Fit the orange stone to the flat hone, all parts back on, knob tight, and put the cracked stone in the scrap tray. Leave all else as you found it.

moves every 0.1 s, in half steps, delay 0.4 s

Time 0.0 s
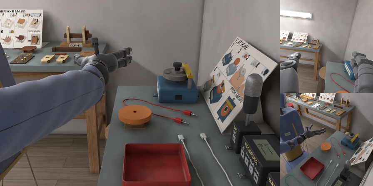C523 R467569493496506600600495504152t500408677i515590678m485590678e445538304

R499498503
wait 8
Rt500501500i500499500m500499500
Rt500509500i500491500m500491500e494486501
R497500504499500498500t500512500i500488500m500488500e491470505
R497498504t500511500i500489500m500489500e493478504
Rt500509499i500490499m500490499e495494498
Rt500507499i500489499m500489499
Rt500506500i500489500m500489500
Rt500506500i500488500m500488500
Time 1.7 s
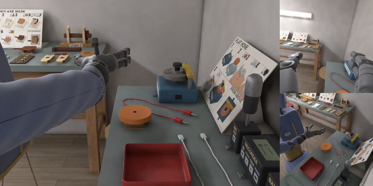C523 R467569493496507600600495504144t500416677i515582679m485582679e445535306

Rt500507500i500488500m500488500
R496498505t500508500i500488500m500488500
Rt500508500i500488500m500488500
R496498505t500509500i500488499m500488499
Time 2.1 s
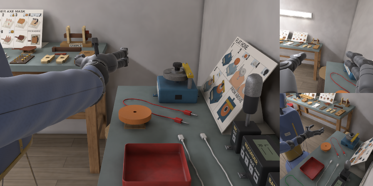C523 R467569493496507600600494504120t500426676i515569678m485569678e444533306

Rt500509500i500488495m500488495
Rt500509500i500488489m500488489
Rt500509500i500486483m500486483
Rt500509500i500489487m500489487
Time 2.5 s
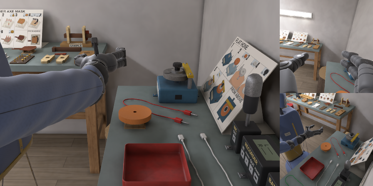C523 R467568493496507600600494504098t500434677i515555678m485555678e444533306

Rt500511493i500496492m500496492
Rt500512489i500497498m500497498
Rt500512485i500497500m500497500 B500502500
Rt500512488i500499500m500499500 B499510500
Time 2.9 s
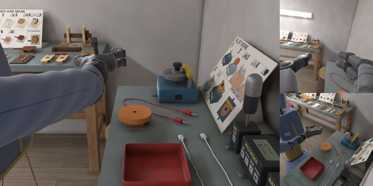C523 R467568493496507600600494504071t500445677i515538668m485538668e444533306

R498498505t500507498i500497499m500497499 B497522500
Rt500497503i500499500m500499500 B495534500
Rt500500498i500499500m500499500 B493544500
Rt500501495 B492552500
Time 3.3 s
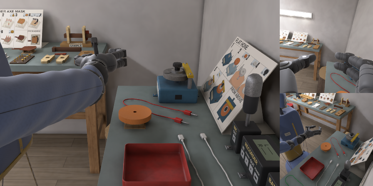C523 R467568493496507600600494504050t500460667i515532660m485532660e444533306

Rt500504495 B492559500
Rt500503498 B491563500
B491564500
R498498501 B491563500
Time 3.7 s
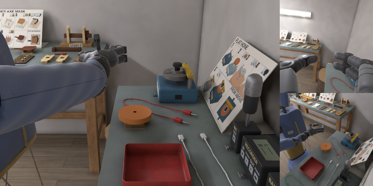C523 R467568505496507600600494504044t500464664i515530660m485530660e445533321

B492558500
B493552501
B494545501
B495534500
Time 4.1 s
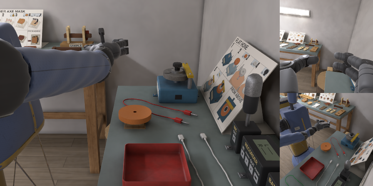C523 R467568534496507600600494504040t500468658i515530660m485530660e445533347

B496522500
B498510500
hold
hold
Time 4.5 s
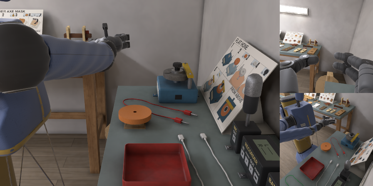C523 R468568557496507600600494504039t500468658i515530660m485530660e445533370

hold
hold
hold
hold
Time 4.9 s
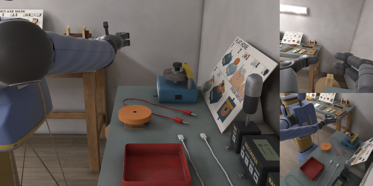C523 R467568563496507600600494504039t500468658i515530660m485530660e445533375

hold
R513492498488504504500
R528484497478508509500
R532480497467512510500e462434504
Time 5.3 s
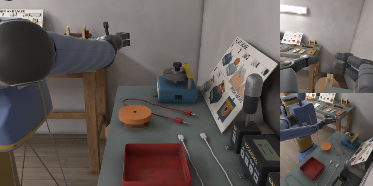C523 R467568563496507600600494504039t500468658i515530660m485530660e445533376

R531480495457516508500e459422512
R530482493454520508500e454400528
R529484496456524507500e453386544
R528486497459526508500e452386556
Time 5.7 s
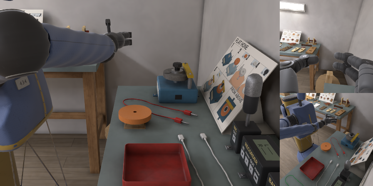C523 R471567562499514599600498502039t500468658i515530660m485530660e442527376

R526486498461528507500
R526488498461530507500
R526490498462532506500
R527492500466534504500
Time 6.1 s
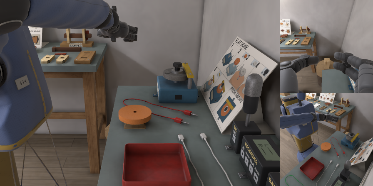C523 R478565560510543590599503488039t500468658i515530660m485530660e434507383

R527494500471536504500e462412593
R529494499473540505500e465420594
R529496496477542503500e472432595
R532498497481542503500e478444590
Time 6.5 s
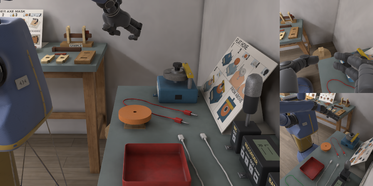C523 R484563559523566571594502467039t500468658i515530660m485530660e425485398

R532498497488544504500e485456584
R534500496496546505500e493468573
R536502495501546506500
R539502493508548507500
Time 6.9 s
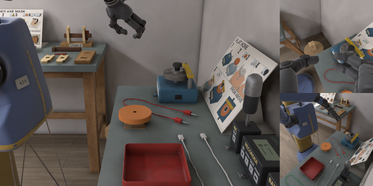C523 R491562557538579548581497441039t500468658i515530660m485530660e418468418

R539502493515548508500
R539502493522546509500
R538502492525544510500e527516495
R538504492526544511500e525516496
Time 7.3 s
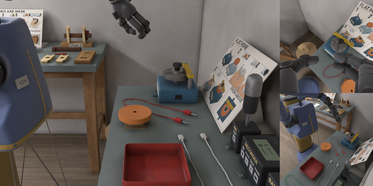C523 R499562555547583531557498418039t500468658i515530660m485530660e417461433

R537502493525546510500e528518497
R538504494525546510500e532522497
R538506494525544510500e533522494
R538506492524544512500e534522496
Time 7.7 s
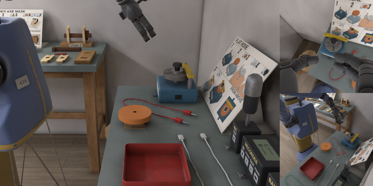C523 R509563553550582527526515405039t500468658i515530660m485530660e422463435

R538508492524544512500e535522498
R539508493523544515500e534522505
R539510493521544519500
R539508493516544523500
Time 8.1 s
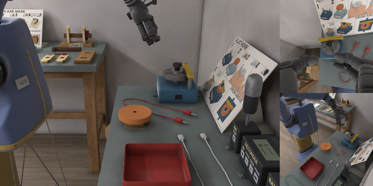C523 R517564551552582525491534407039t500468658i515530660m485530660e428467435

R539510493513544525500
R540510495511544526500
R538512496508544529500
R540514495504542529500
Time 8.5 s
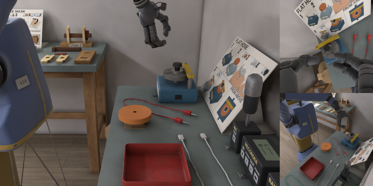C523 R526567549550584522457546423039t500468658i515530660m485530660e435472435

R542518494502542530500e543522563
R544520493500542531500
R544522493496542531500
R546528492493542530500e543526602
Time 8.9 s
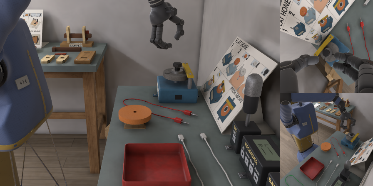C523 R535570546537592515425539447039t500468658i515530660m485530660e444476442

R545532495492540529500e541530607
R538532494493534522500e540536587
R529530496496524513500e535538563
R516518496496512506500
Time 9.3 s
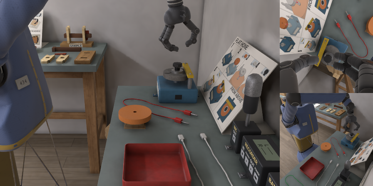C523 R545574544517598507405519474039t500468658i515530660m485530660e454482458

hold
hold
hold
hold
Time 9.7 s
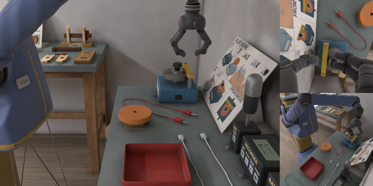C523 R553582542501600501400501499039t500468658i515530660m485530660e461488475

hold
hold
hold
R497518504500502500500
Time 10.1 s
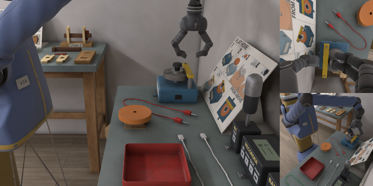C523 R554583542500600500400500501039t500468658i515530660m485530660e462489477

R497542504
R500566504
R499574503
R497566504
R497548504
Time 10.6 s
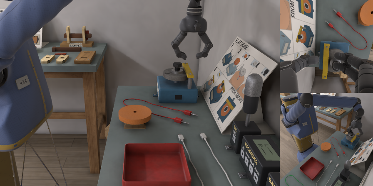C523 R554585542500600500400500501039t500468658i515530660m485530660e462490477

R496534502
R496524502
R496512502
hold
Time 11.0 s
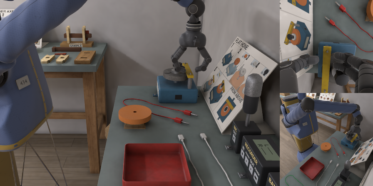C523 R554600543500600500400500501039t500468658i515530660m485530660e468497472

hold
Rm500501502
hold
Rm500502502
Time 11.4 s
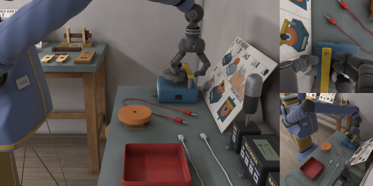C523 R553605543500600500400500501039t500468658i515530660m485529659e470500471

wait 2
R501500502t500505500i500495500m500496501
R502500504
R500498504i500495500
Rt500503500i500495500m500496501
R499498503t500502500i500495500m500496501
Rt500502500i500495500m500496501
R499498503t500503500i500495500m500496500
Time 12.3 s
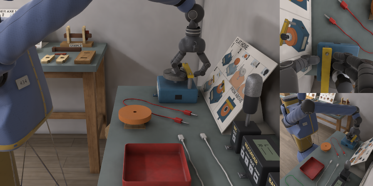C523 R554605543499600500400499501033t500472658i515527660m485528659e470500471

Rt500503500i500500499m500495500
Rt500504500i500500499m500495500
Rt500504500m500501500
Rt500501499i500497499m500498499
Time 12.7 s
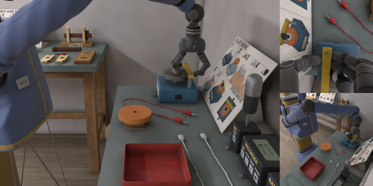C523 R554604543500600500400500501026t500474658i515522660m485523660e470500471

Rt500506496i500492497m500493497
Rt500511493i500487495m500488495
Rt500513492i500487494m500487494
R499494503504502498500t500514493i500487495m500487495
R501490502506502499500
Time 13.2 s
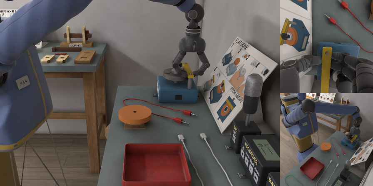C523 R554604543500600500400500501021t500478659i515522660m485522660e470500471

R500486500507500501500
R499482503506500499500m500487493
R499478503m500486493
R499476503
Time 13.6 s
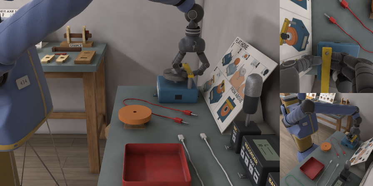C523 R554604543500600502400500502018t500479657i515520659m485520660e470500470

R499466503
R499456498
R489442479e478470496
R475438456501502502500
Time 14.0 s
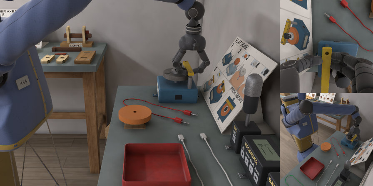C523 R554601543501600505400500502018t500479658i515520660m485520660e470500466

R464456429500506500500
R456484410498506501500
R454506400498506501500
R454518402498508501500e475500403
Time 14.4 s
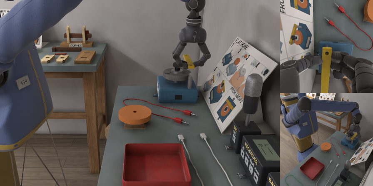C523 R553592540501600505400500502018t500479658i515520660m485520660e466495466

R455526404498508501500e476504409
R455530408497508504500e478510413
R456536410497510504500e479516414
R456540410496510502500e476520413
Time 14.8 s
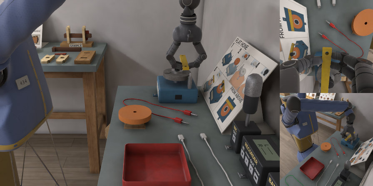C523 R544590520501600504400501507018t500479658i515520660m485520660e459490447

R456542410498510501500e475522416
R456546410498508501500e474524419
R458548414498508501500e474528423
R460552417498508501500e476532427
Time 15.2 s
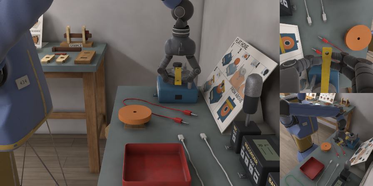C523 R534598499500600503401500514018t500479658i515520660m485520660e453491427

R460556417498508501500e474534428
R462558421497508499500
R464564424497506499500m500486492
R469566435498504501500
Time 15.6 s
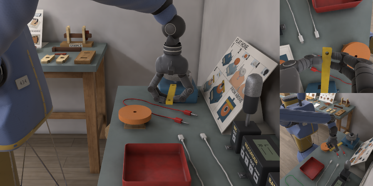C523 R525609480500600502402500520018t500479658i515520660m485520660e447496408

R478562457
R488548481498502501500e507526483
R494534496e512518496
R496522502e509516495
